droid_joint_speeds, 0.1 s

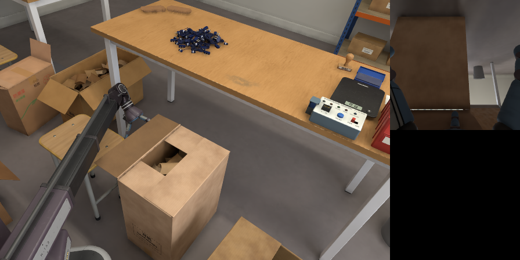R joints -72 226 226 -43 -109 50, 447 725 374, 51 -51 -69, 86 37 36, 142, tips 0 -109 127, 94 54 130, -96 55 128. Torso joints 65. Camera 431 -339 1392, 18 71 -68, 98 -17 7

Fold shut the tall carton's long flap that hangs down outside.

[0.00, -0.001, -0.001, 0.03, 0.01, 0.01, 0.00, 0.000, 0.000, 0.000, 0.000, 0.000, 0.000, 0.000, 0.000, 0.000, 0.100]
